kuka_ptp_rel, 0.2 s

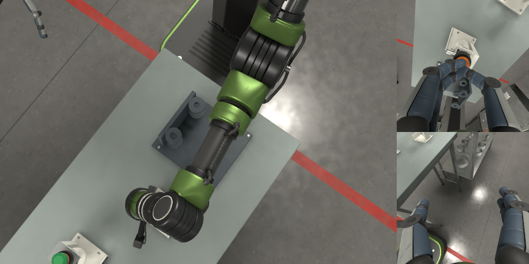R joints 37 8 78 58 -107 12, 547 -338 140, 70 36 -61, 47 -88 2, 126, tips 0 -75 146, 12 74 147, -12 74 147. L joints 8 39 55 39 -88 102, 699 239 200, -4 -1 -100, 32 -95 0, 0, tips 0 -1 142, 12 -3 144, -12 -1 145. Torso joints 812. Base. Camera 690 358 1309, -17 -12 -98, -59 81 0

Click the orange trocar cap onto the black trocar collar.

R: PTP_REL {A1 0.22, A2 -0.38, A3 0.61, A4 0.07, A5 -0.25, A6 -0.03}
L: PTP_REL {A1 0.03, A2 -0.65, A3 2.34, A4 0.01, A5 -1.20, A6 0.96}
L: GRIP(0.2)
L: SET_thumb({thumb_x 0.0, thumb_y 15.6, thumb_z 7.9})
L: SET_index({index_x 0.0, index_y -13.4, index_z 6.1})
L: SET_middle({middle_x 0.0, middle_y -13.1, middle_z 5.7})
SET_base({forward 0.3, left -0.1, turn_left -0.04})
